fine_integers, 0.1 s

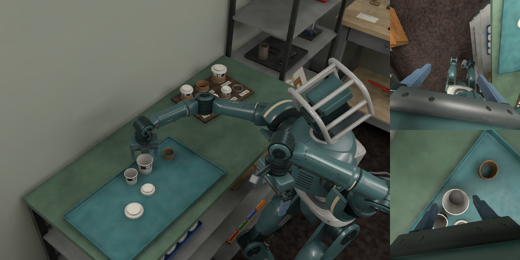R 542 -445 96, -5 -21 -98, -97 25 0, 81. L 377 176 428, 0 0 -100, 0 -100 0, 110. Base. Camera 952 791 1422, -34 -65 -67, -90 44 2
54223,-44525,9623,18116,-23419,2024,8121,37738,17584,42823,31411,6,19,11000,0,0,0

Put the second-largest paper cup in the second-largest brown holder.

54216,-44565,8022,18125,-23423,2011,8121,37746,17581,42821,31412,6,18,11000,5,3,0
